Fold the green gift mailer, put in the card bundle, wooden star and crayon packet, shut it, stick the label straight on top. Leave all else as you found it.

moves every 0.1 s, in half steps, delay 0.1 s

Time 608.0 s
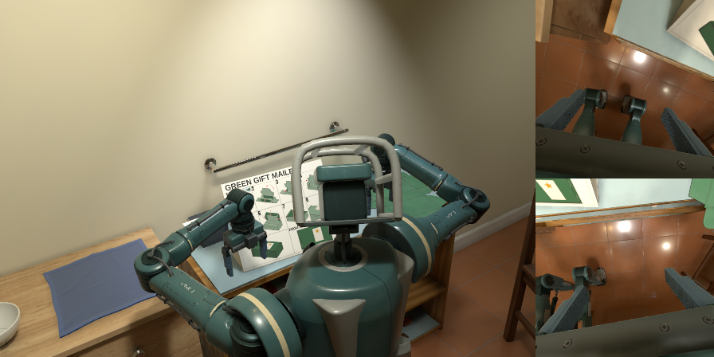C527 R578703580500600500579500562110e632680539 L470714528501600500579500561110e423669472

hold
R500496500 L500496500
R500486500e500486500 L500486500e500486500
R500472500e500470500 L500472500e500470500
R500458500e500458500 L500458500e500458500
R500448500e498454502 L500448500e500454500
R500446500e498452502 L500446500e500452500
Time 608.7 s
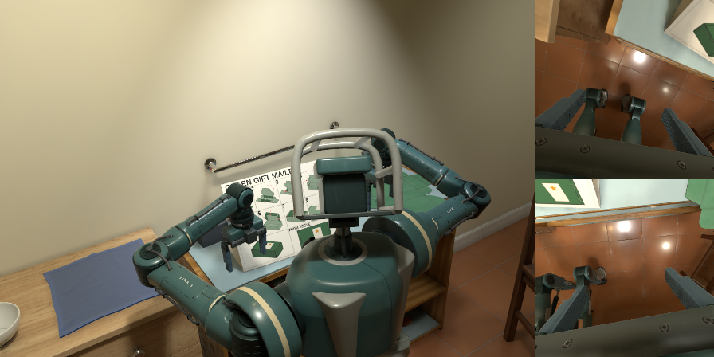C527 R578696580500600500579500562110e632672539 L470707528501600500579500561110e423661471

R500450500e500450500 L500450500e500452500
R500452500e500452500 L500452500e500452500
R500454500e500454500 L500454500e500454500
R500452500e500454500 L500454500e500452500
R500454500e500452500 L500454500e500452500
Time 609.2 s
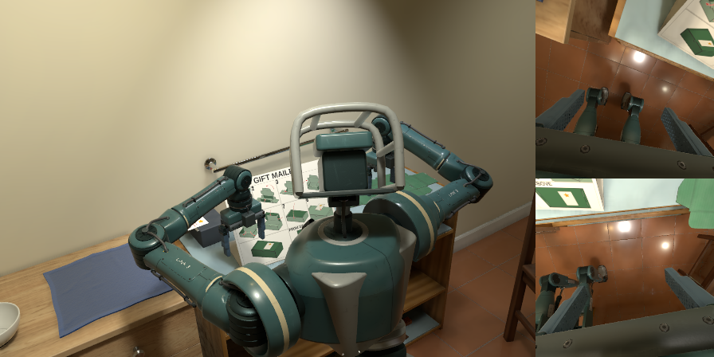C527 R578684580500600500579500562110e632662539 L470695528501600500579499561110e423651472

R500456500e500454500 L500454500e500454500
R500456500e500456500 L500456500e500456500
R500458500e500458500 L500460500e500458500
R500462500e500460498 L500462500e500460500
R500470500e502462496 L500470500e498464500
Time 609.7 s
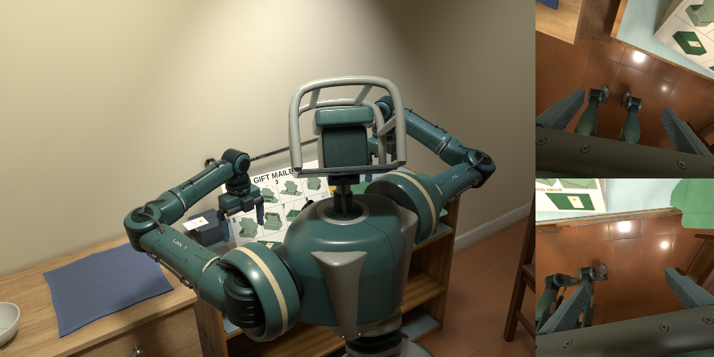C527 R578671580500600500579500562110e632648539 L470682528501600500579500561110e423637472

R500482500e502474498 L500482500e500478502
Le500492500
L500500500
hold
hold
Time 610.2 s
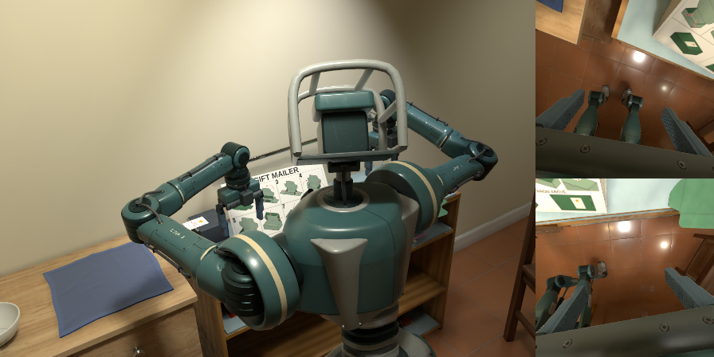C527 R578669580500600500579500562110e632646539 L470679528501600500579500561110e422634472

hold
hold
B500498500
B501496500
B501494499
B501492499
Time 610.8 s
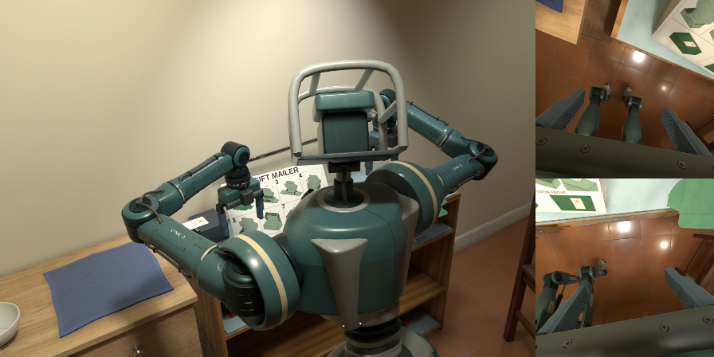C527 R578668580500600500579500562110e632645540 L471679529501600500579499561110e423634472

B501490499
B502488499
B502486498
B503484498
B503482498
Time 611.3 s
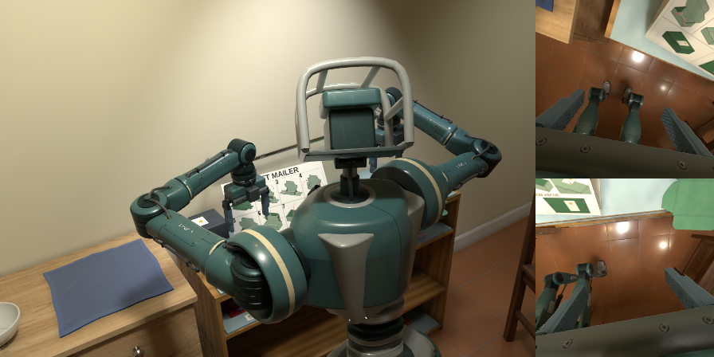C527 R583668585500600500579500561110e638645544 L476679534501600500579499561110e428634478

B503481498
B503479498
B503477498
B504475497
B504473497
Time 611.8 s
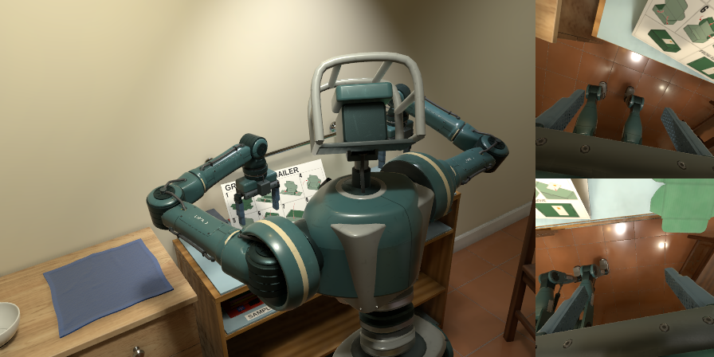C527 R592668592500600500579500561110e647645552 L484679542501600500580499560110e436634487

B505471497
B504470497
B505469496
B505468496
B505466496
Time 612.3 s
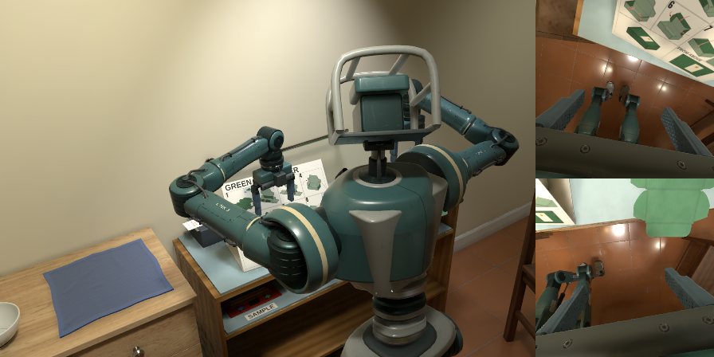C527 R604668603500600500580500560110e659645562 L496679554501600500581499559110e448634500

B505465497
B505464496
B506463496
B506462496
B506461496
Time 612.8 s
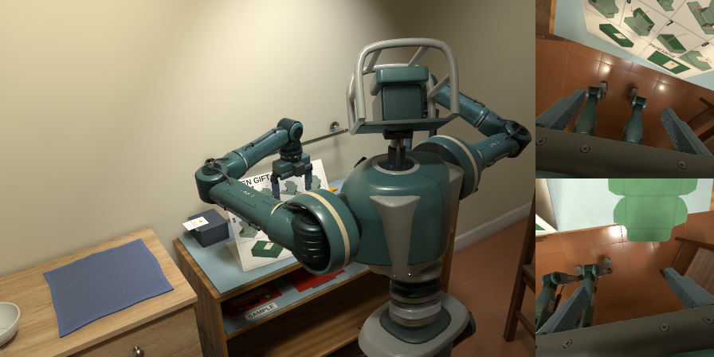C527 R618668614500600500581500559110e671645571 L509679567501600500581499558110e459634512

B506460496
B506459495
B506459495
B506458495
B506458496
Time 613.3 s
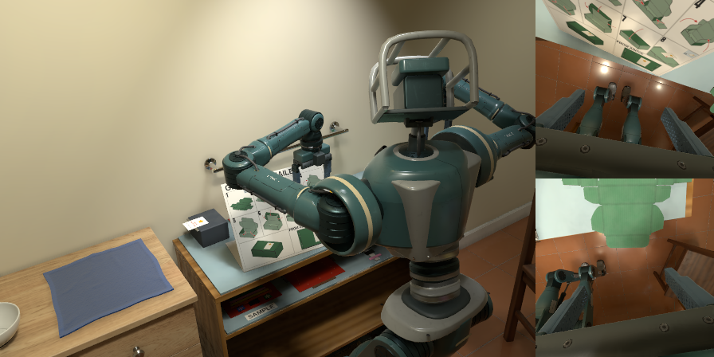C527 R637668629500600500582500557110e691645587 L527679584501600500582500557110e478634532

B506458496
B507458496
B507457495
B507457495
B506457495
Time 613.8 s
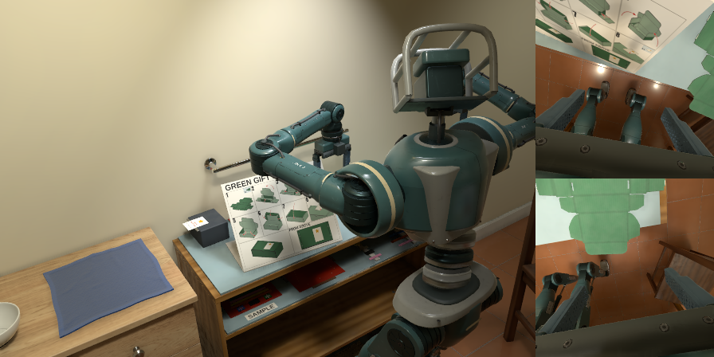C527 R656668644500600500583500556110e709645601 L545679600501600500583499555110e495634549

B506458496
B506458495
B506458495
B506458495
B506459496
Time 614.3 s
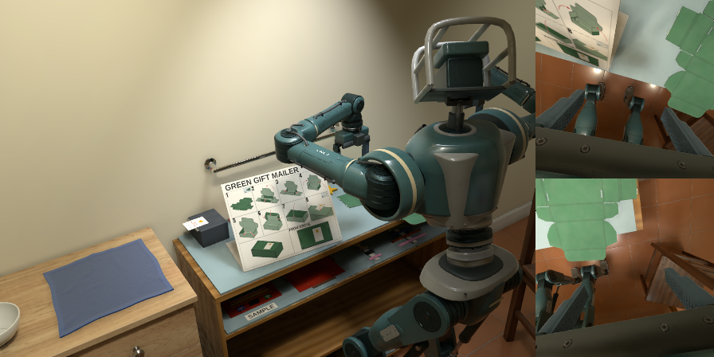C527 R673668656500600500584500555110e723645611 L561679614501600500584500554110e509634562

B506461496
B506462496
B506462496
B506462496
B506463496
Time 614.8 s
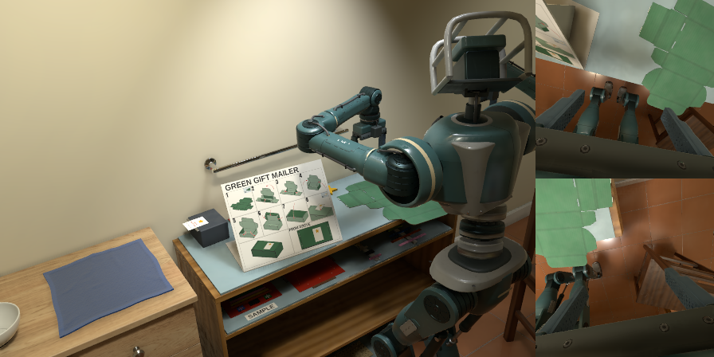C527 R691668669500600500585500553110e740645623 L578679629501600500585500553110e525634577

B505465496
B505466496
B505468497
B505469497
B504470497
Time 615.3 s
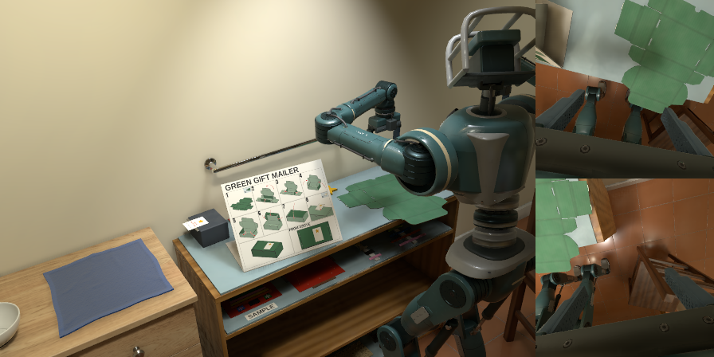C527 R708668681500600500585500552110e758645635 L595679643501600500586500552110e542634593

B504471497
B504473497
B504476497
B504477497
B503479498
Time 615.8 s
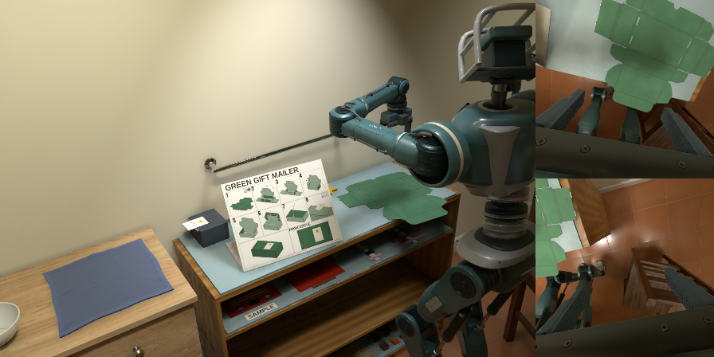C527 R719668689500600500586500551110e768645642 L606679651501600500586500551110e552634601

B503480498
B502482498
B502484498
B502486498
B502488499
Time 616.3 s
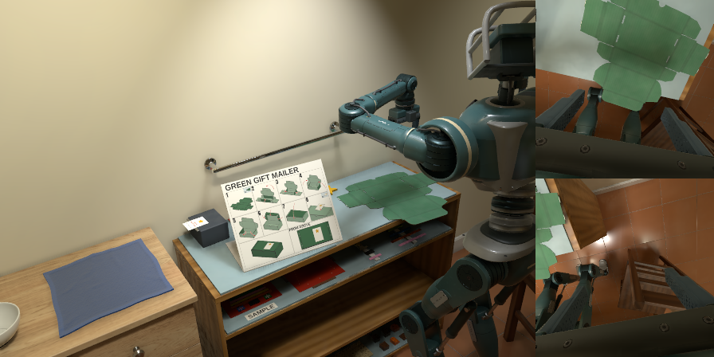C527 R729668695500600500586500551110e777645648 L615679659501600500587500550110e561634609

B502490499
B501492499
B501494499
B501496500
hold
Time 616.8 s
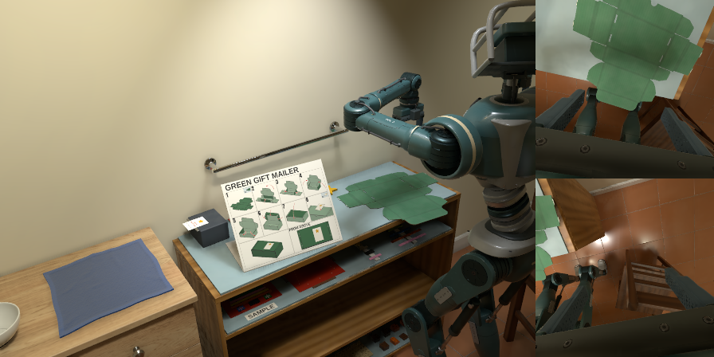C527 R733668698500600500586500550110e781645650 L619679661501600500587500550110e564634612

hold
hold
hold
hold
E501500
E514508
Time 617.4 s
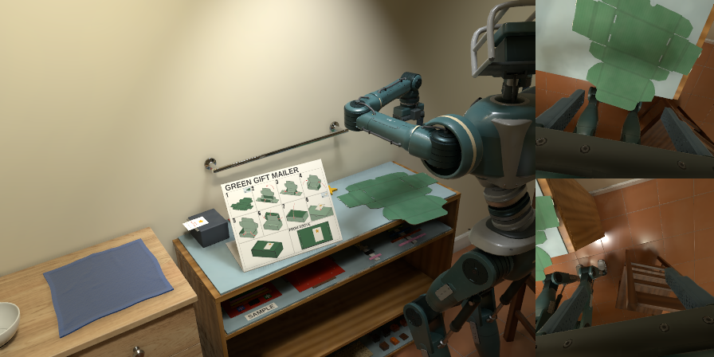C527 R733668698500600500586500550110e781645650 L619679662501600500587500550110e564634612

E542525
E576545
E603560
E612566
E601559
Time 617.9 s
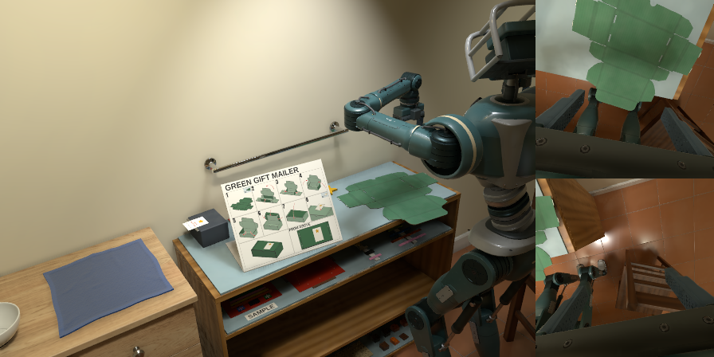C527 R733668698500600500586500550110e781645650 L619679662501600500587500550110e564634612

E571542
hold
hold
hold
hold
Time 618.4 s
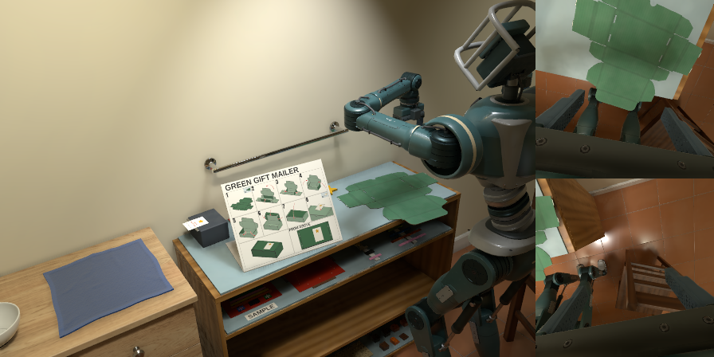C527 R733668698500600500586500550110e781645650 L619679662501600500587500550110e564634612

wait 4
R502504501
R502508501499500502500
R504514502496500503500
R505520503496500503500
R505526503495500504500e499520497
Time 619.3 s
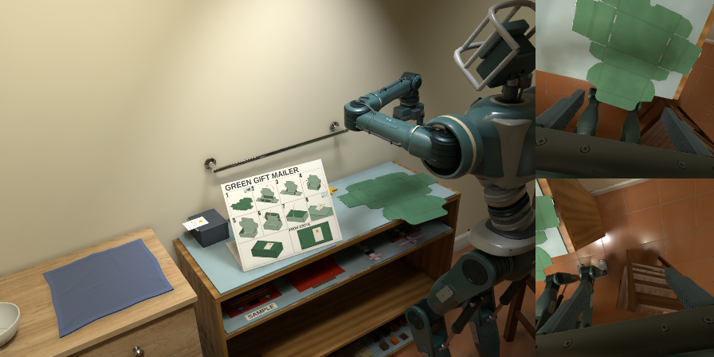C527 R733670698499600498586502550110e781647649 L619679662501600500587500550110e564634612

R505530503494500503500e499524497
R504536505493500505500e499524497
R500542504493498505500e496530498
R498550504492496507500e494538499
R494552503491494509500e495536497
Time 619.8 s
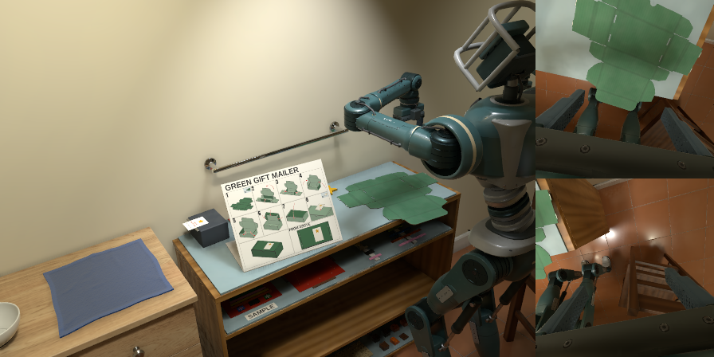C527 R734678699495600493586508550110e781652649 L619679662501600500587500550110e564634612

R487560502491494509500e491540500
R481562501491492509500e486542504
R472568501491490509500e484544505
R466570500488486509500e476548510
R457572500490484510500e472546514
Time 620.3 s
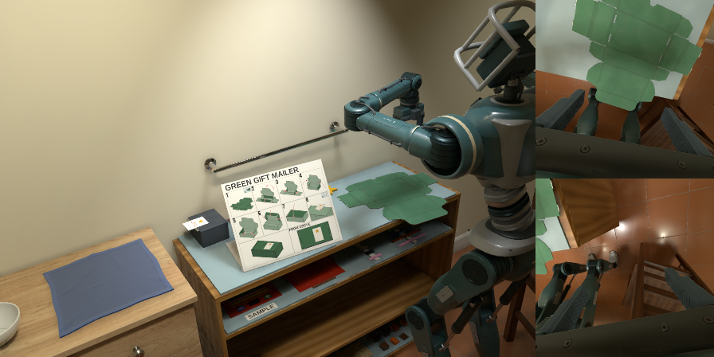C527 R729696700487598483581520556110e776665650 L619679662501600500587500550110e564634612

R446572498491480509500e465548520
R437570495492478507500e461544522
R429566493494474508500e457542525
R423564491494472508500e454536527
R419560490494470506500e447534531
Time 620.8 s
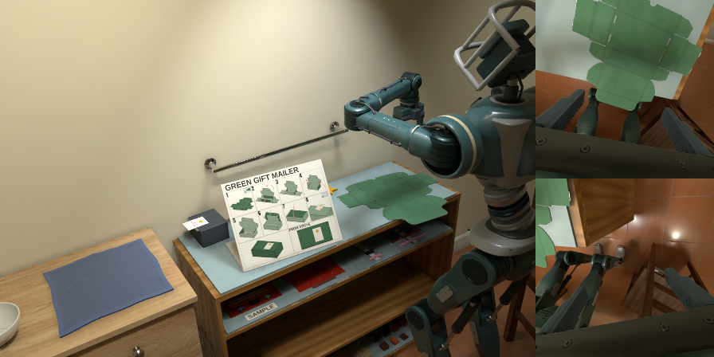C527 R716712699485595473568530567110e769674655 L619679662501600500587500550110e564634612

R414554490497466505500e443526535
R413550489501464503500e442520537
R411544488502462501500e438514539
R414536490504462500500e436508538
R418530492505460498500e434500537
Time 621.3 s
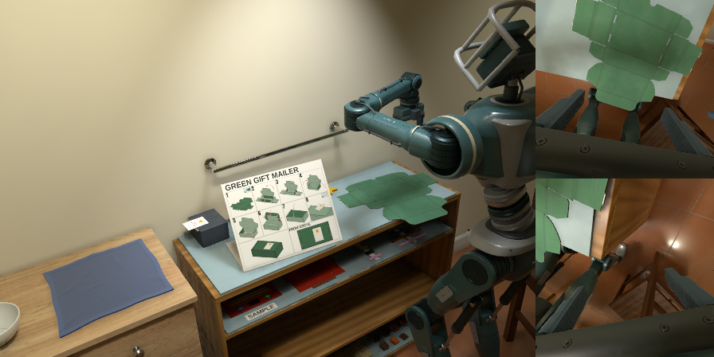C527 R691727697492594467540533585110e750681667 L619679662501600500587500550110e564634612

R422526492509458496500e434494537
R430522494510460494500e435488536
R436518497513460493500e436484534
R444512504514462491500e440478531
R451508507516464491500e443474530
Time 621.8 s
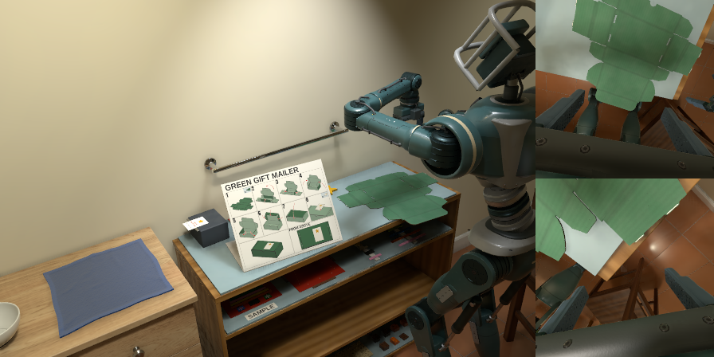C527 R674733696507596474511526596110e736679675 L619679662501600500587500550110e564634612

R458504511517464489500e445470527
R465502515517466489500e449470523
R471498521516470488500e453468520
R477496522516474488500e457468517
R479492523516476488500e463468514
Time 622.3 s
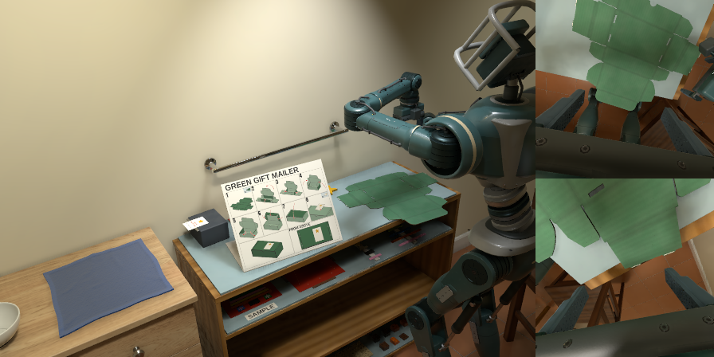C527 R664734699522597492483512598110e723672682 L619679662501600500587500550110e564634612

R483492523515478490500e467472512
R488492523514482491500e473478508
R491492520512484491500e478478507
R493492517511488492500e481480506
R495492513507490495500e486484504
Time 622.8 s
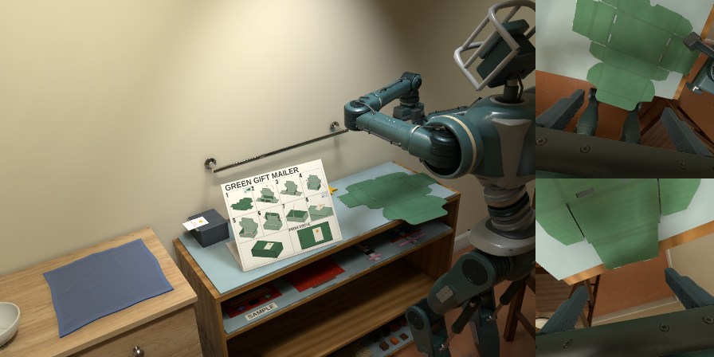C527 R660732706533594510464502593110e713664685 L619679662501600500587500550110e564634612

R497494510505494496500e492488502
R499496506504496497500
hold
hold
L494502494
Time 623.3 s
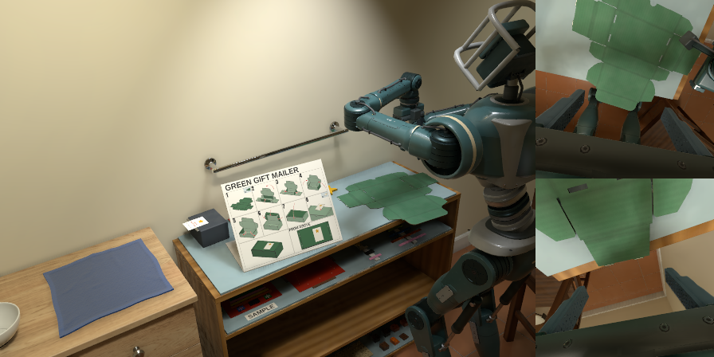C527 R659731708534593515460500592110e712662685 L619679662501600500587500550110e564634612

L465514463
L434528428
L415536409
R498500499 L413536408
L416536407
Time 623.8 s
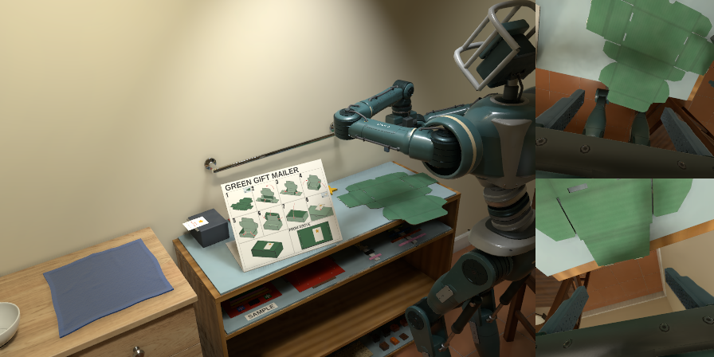C527 R659731708534593515460500592110e712662685 L605685648501600500587499550110e549639595

L414536406e444516377
L413536408e456510370
L413536408
L414536406
L416536407
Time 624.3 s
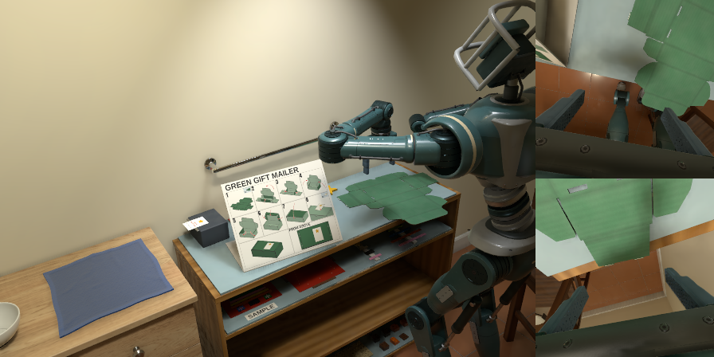C527 R659731708534593515460500592110e712662685 L585693627501600500587499550110e538643568

L415536409
L415536409
L415536409
L414536406
L413536408
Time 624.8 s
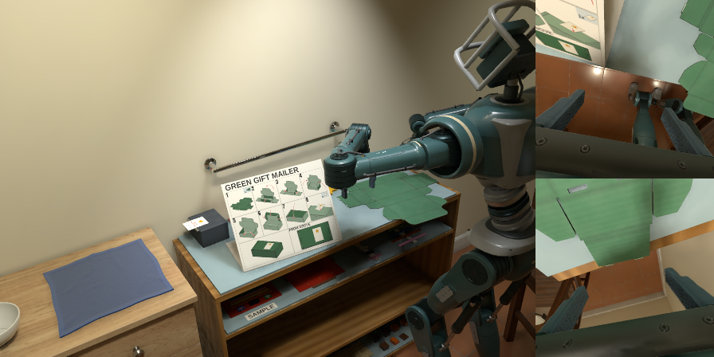C527 R659731708534593515460500592110e712662685 L562703603501600500587499550110e540644531

L419534413
L448522445
L481506481
L498500499
hold
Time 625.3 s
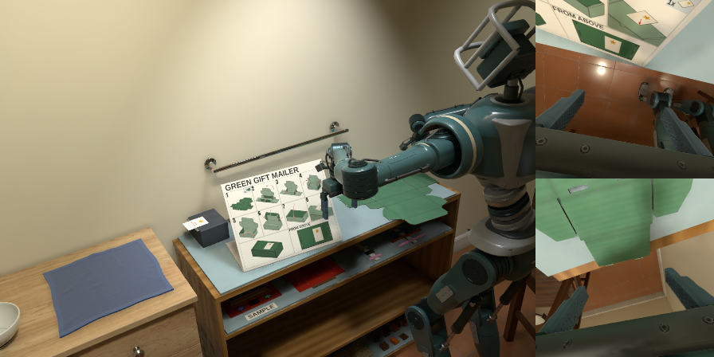C527 R659731708534593515460500592110e712662685 L546709587500600500587500550110e548641513

hold
hold
R500528500
R498556499498502499500
R499572497
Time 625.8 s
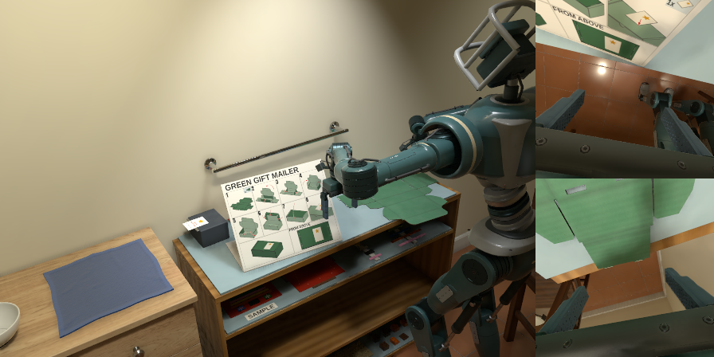C527 R659736707535593514461500592110e711665685 L547709587500600500587500550110e548641513

R500566500
R500552500499500502500
R500536500
R497518501
hold
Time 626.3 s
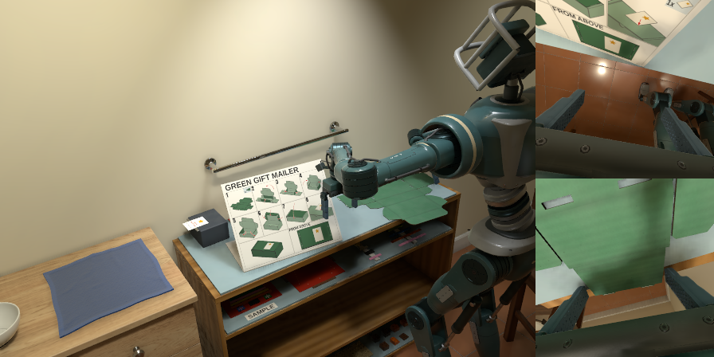C527 R659747708535593513461501592110e708670682 L547709587500600500587500550110e548641513

R500508500502500501490
hold
hold
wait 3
R498498504
R504490497504504502500
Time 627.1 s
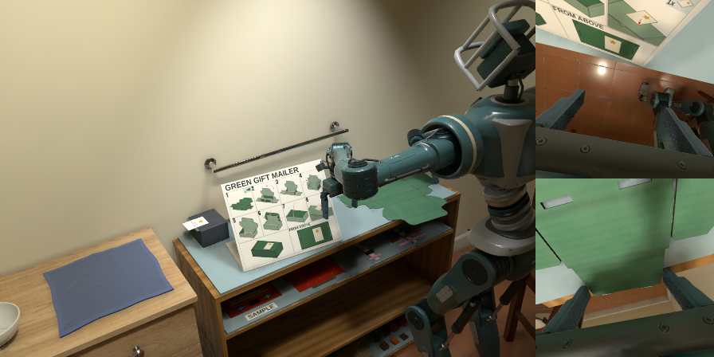C527 R659747707535593513461502592104e708670682 L547709587500600500587500550110e548641513

R532488470502520501500
R563492434500540500500e564498503
R576498414500552500500
R569500405498556499500
R557500399498558499500
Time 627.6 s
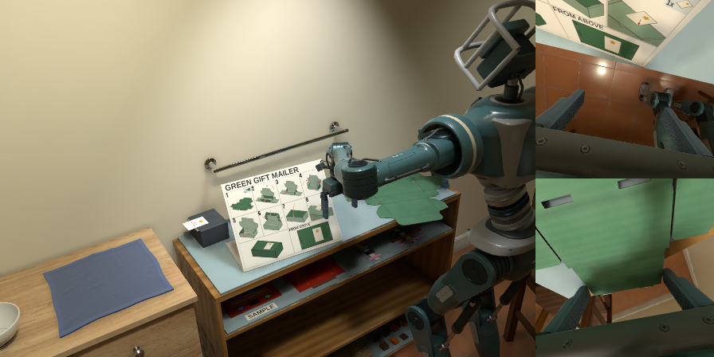C527 R672746691537593502494500600104e723671682 L547709587500600500587500550110e548641513

R543498391498560499500
R526500384498564499500
R509500382498566499500e524522485
R490500383498566499500
R473500386498566499500
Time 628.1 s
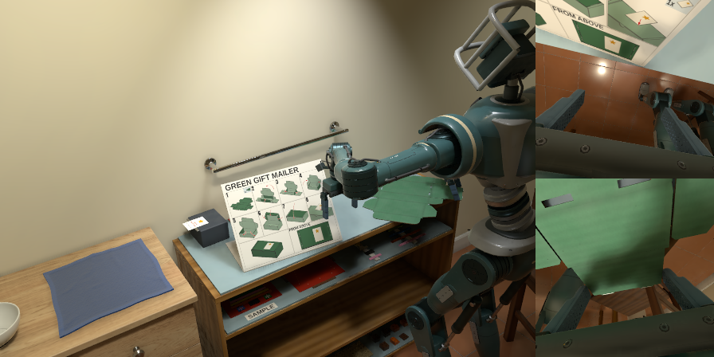C527 R677746661532593481549500587104e732677677 L547709587500600500587500550110e548641513

R455500389500566500500
R440500395500566500500
R427500404498564499500
R417500414497564501500
R408500426500564500500
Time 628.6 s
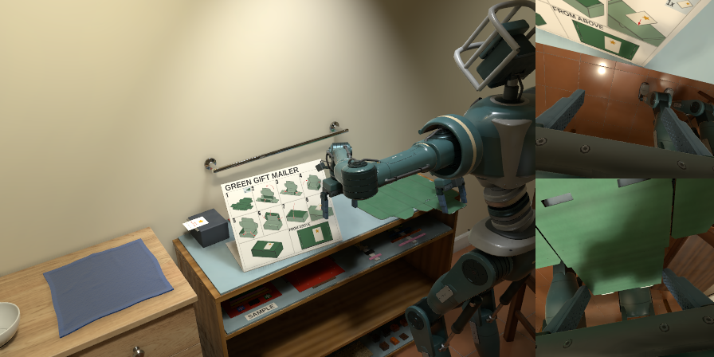C527 R660746636517592466589500546104e724688672 L546709587500600500587500550110e548641513

R400500437500562500500e439536474
R393500449500560500500e434530476
R388500460500560500500
R384500471500560500500
R381498484502560501500
